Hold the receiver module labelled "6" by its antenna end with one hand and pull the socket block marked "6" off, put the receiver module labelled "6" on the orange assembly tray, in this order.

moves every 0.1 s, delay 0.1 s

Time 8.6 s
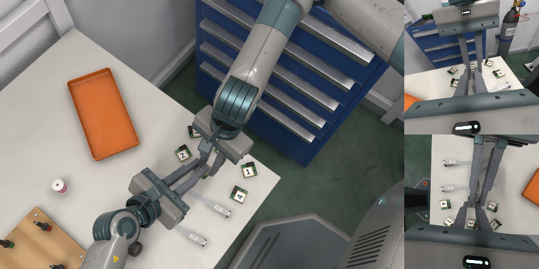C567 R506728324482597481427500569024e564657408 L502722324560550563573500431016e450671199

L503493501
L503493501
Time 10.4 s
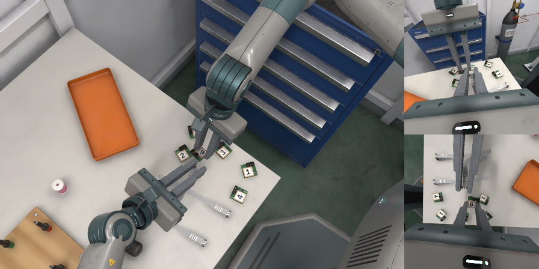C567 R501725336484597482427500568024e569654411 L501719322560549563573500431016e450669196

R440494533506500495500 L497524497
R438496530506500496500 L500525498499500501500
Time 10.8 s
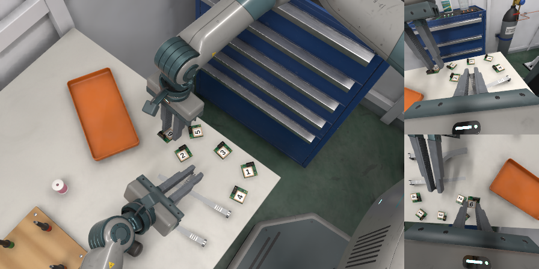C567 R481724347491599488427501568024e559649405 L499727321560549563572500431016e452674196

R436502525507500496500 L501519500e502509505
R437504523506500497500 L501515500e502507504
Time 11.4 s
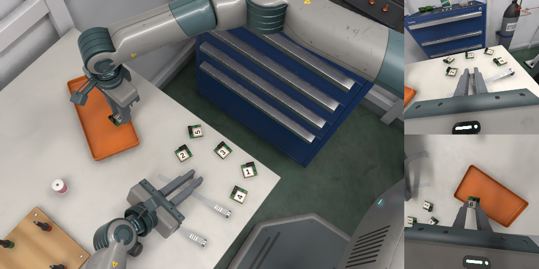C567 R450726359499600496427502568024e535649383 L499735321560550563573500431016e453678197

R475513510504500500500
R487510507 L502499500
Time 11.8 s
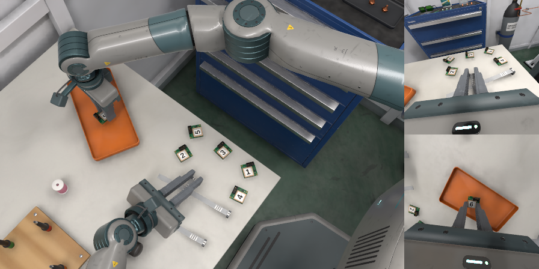C567 R441731362500600500427500568024e526651368 L499736321560550563573500431016e453678197

hold
hold
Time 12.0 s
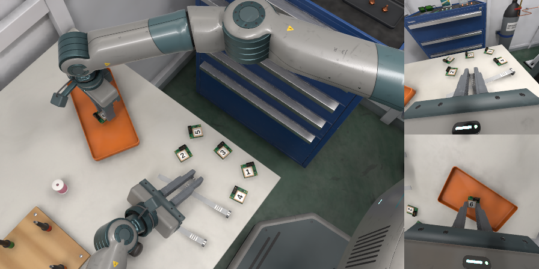C567 R441731362500600501427499568024e526652368 L499736321560550563573500431016e453678197

R501503500 L501499500500500500516
R501507500
R501511500
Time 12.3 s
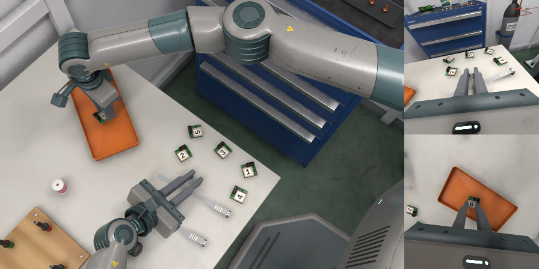C567 R440731362500600501427499568024e526652367 L499736321560550563573500431023e453678197

R501513500 L502498500
R501512499 L501490499
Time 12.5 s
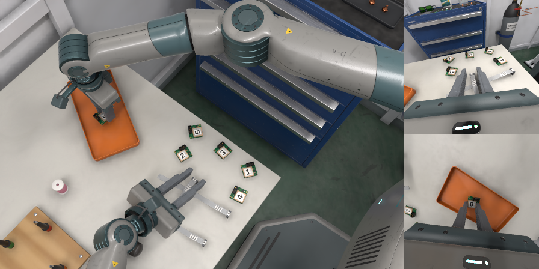C567 R440733362500600501427500568024e525653367 L499736321560550563573500431032e453678197

R502510499 L498480497
R502508500 L492465490
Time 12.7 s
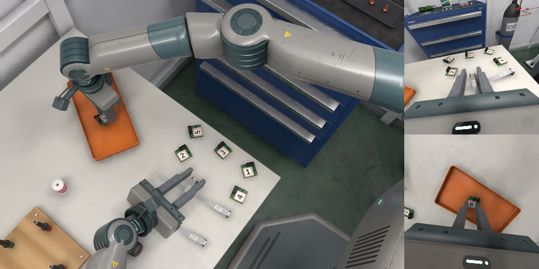C567 R440736362500600500427500568024e525655366 L499735321560550563573500431032e453677197

R502506500 L486456484
R502504500 L484456481
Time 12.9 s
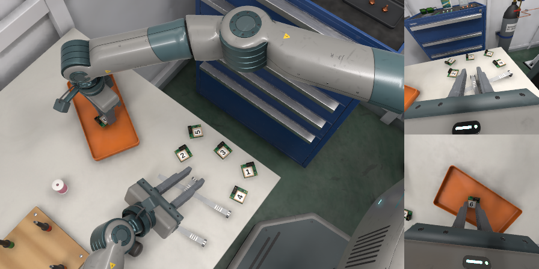C567 R440737362500600501427500568024e525656365 L498730320560550563573500431032e452675195

L486464483500500500500
L491477489
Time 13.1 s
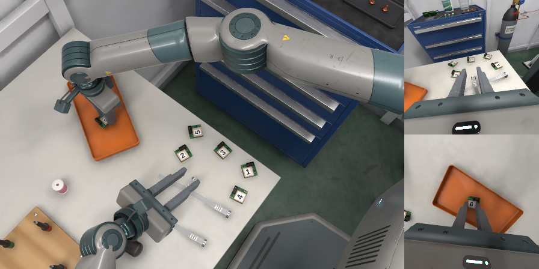C567 R440738362500600501427500568024e525656365 L495723317559550563573500431032e452670191

R503501500
hold
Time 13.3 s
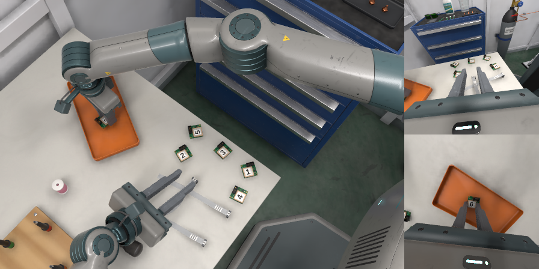C567 R440738362500600501427499568024e525656365 L493718314559550563573500432032e452668188

L501498500
hold
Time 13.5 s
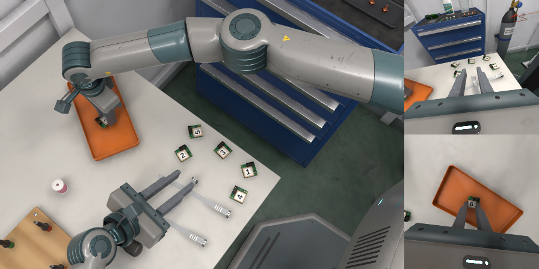C567 R440738362500600501427499568024e525656365 L493717314559550563573500431032e452667188

hold
R502499500
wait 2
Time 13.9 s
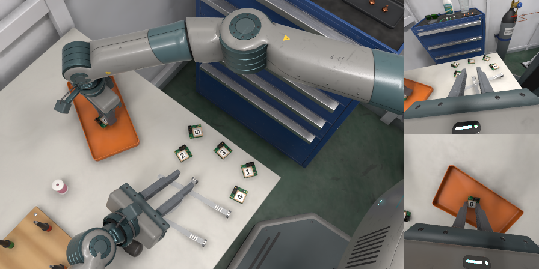C567 R440738362500600501427500568024e525656365 L493717314559550563573500431032e452667188

hold
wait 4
R502499500500500500510
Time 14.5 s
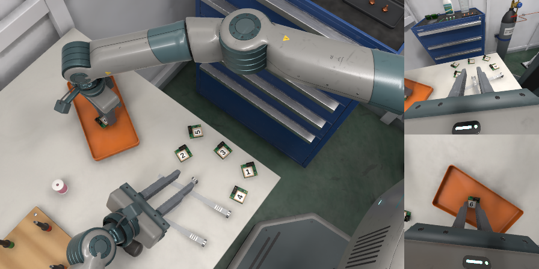C567 R440738362500600501427500568024e525656365 L493717314559550563573500431032e452667188

R502499500500500500508
hold
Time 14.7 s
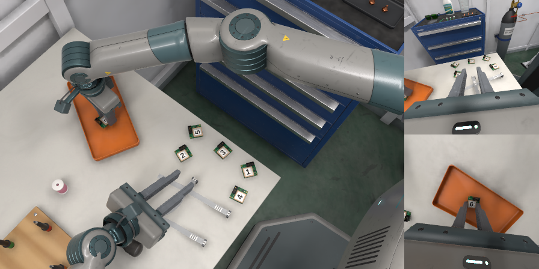C567 R440738362500600501427500568035e525656365 L493717314559550563573500431032e452667188

hold
R503497500
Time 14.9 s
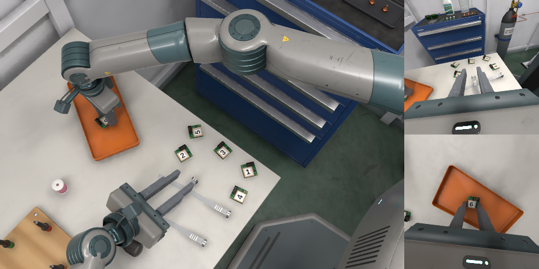C567 R440738362500600501427500568032e524656364 L493717314559550563573500431032e452667188

R503494500
R503488500
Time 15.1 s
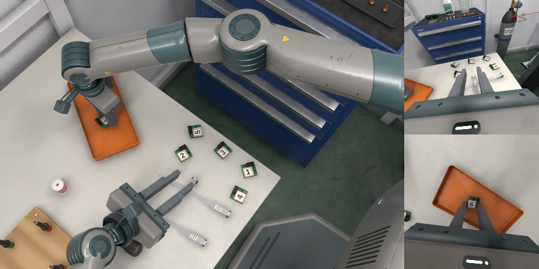C567 R440738362500600501427500568032e525656364 L493717314559550563573500431032e452667187

R504477499
R507466499
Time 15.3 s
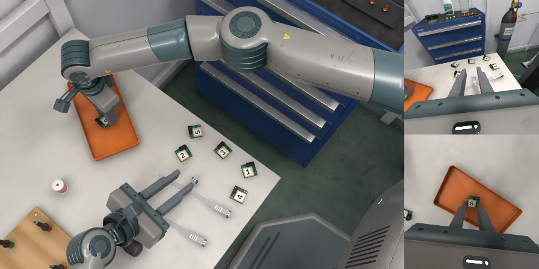C567 R440736362500600501427500568032e525655365 L493717314559550563573500431032e452667187

R510456498
R513453498
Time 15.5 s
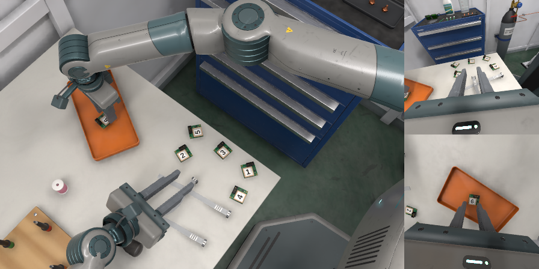C567 R441730362500600501427499568032e526653367 L493717314560550563573500431032e452667187

R514458497
R512468498
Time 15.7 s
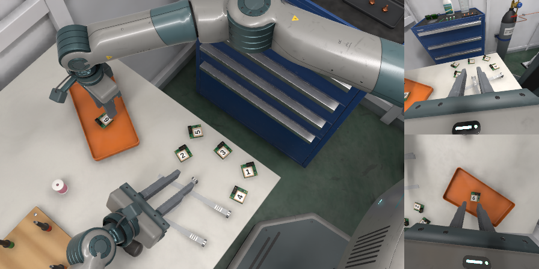C567 R443723362500600501427499568032e527648371 L493717314560550563573500431032e452667187

R509480498
hold
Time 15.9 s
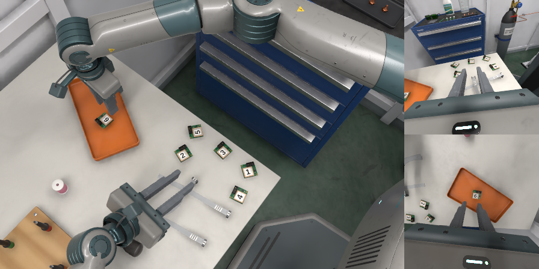C567 R444718361500600501427499568032e529644374 L493717314559550563573500431032e452667187

hold
hold
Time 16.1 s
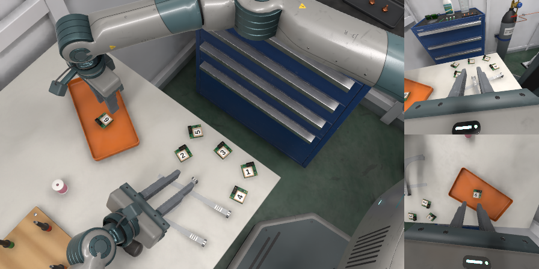C567 R445716361500600501427499568032e529643375 L493717314559550563573500431032e452667187

hold
hold
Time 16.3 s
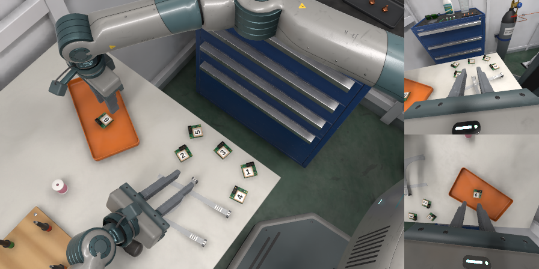C567 R445716361500600501427500568032e529643375 L493717314559550563573500431032e452667187

hold
hold
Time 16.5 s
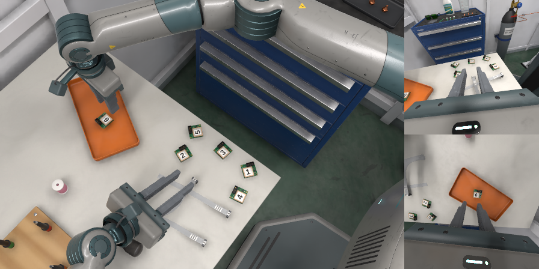C567 R445716361500600501427500568032e529643375 L493717314559550563573500431032e452667187

hold
hold
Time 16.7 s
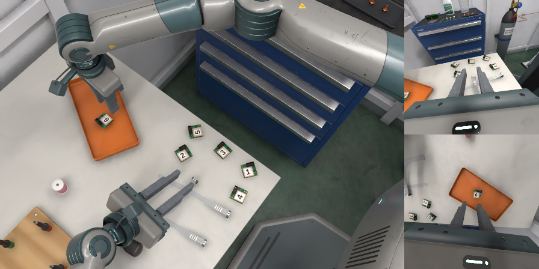C567 R445716361500600501427500568032e529643375 L493717314559550563573500431032e452667187

hold
hold
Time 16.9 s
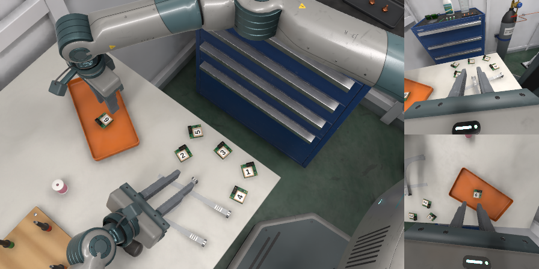C567 R445716361500600501427500568032e529643375 L493717314559550563573500431032e452667187

done
